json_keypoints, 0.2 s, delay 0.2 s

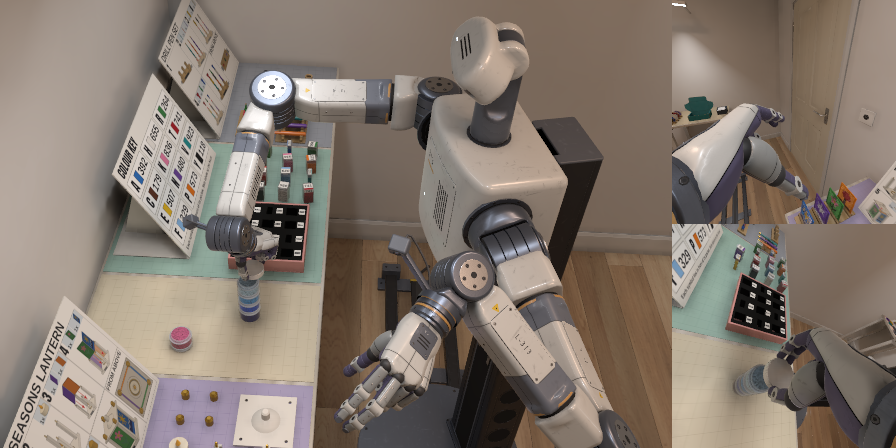R 480 -125 967, 0 0 -100, -59 -81 0, 42, tips 15 18 124, 25 74 125, 6 75 125, -10 43 56, -22 42 51. L 411 474 1332, 73 9 -68, -26 -88 -39, 96, tips 15 12 123, 23 -106 124, 6 -106 125, -10 -40 66, -21 -39 60. Base. Camera 574 1041 2192, -17 -71 -69, -98 20 3
{"right": {"points": [479.7, -124.8, 1086.6, 498.2, -100.1, 966.6, 461.8, -149.8, 966.6], "thumb": [15.3, 17.7, 124.4], "index": [24.5, 74.1, 125.4], "middle": [6.1, 74.5, 125.3], "ring": [-9.8, 43.2, 55.6], "little": [-21.9, 41.5, 50.7]}, "left": {"points": [322.9, 463.4, 1413.0, 395.8, 422.6, 1309.2, 425.5, 525.1, 1354.5], "thumb": [15.0, 12.3, 123.0], "index": [23.2, -105.5, 124.3], "middle": [5.9, -106.2, 125.3], "ring": [-9.8, -40.0, 66.4], "little": [-21.1, -39.5, 60.0]}, "base": [0.0, 0.0, 0.000]}

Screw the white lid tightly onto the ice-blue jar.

{"right": {"points": [479.8, -124.7, 1086.4, 494.0, -105.9, 966.4, 466.1, -143.9, 966.4], "thumb": [18.4, 52.1, 114.1], "index": [22.1, 56.2, 121.3], "middle": [5.9, 57.4, 119.9], "ring": [-9.9, 43.5, 55.4], "little": [-21.6, 41.5, 50.7]}, "left": {"points": [368.5, 460.3, 1350.0, 427.4, 404.8, 1244.2, 472.7, 505.4, 1280.2], "thumb": [15.0, 11.9, 123.1], "index": [23.3, -105.6, 124.3], "middle": [6.0, -106.2, 125.3], "ring": [-9.5, -40.0, 66.9], "little": [-21.7, -39.3, 60.7]}, "base": [0.0, 0.1, 0.000]}
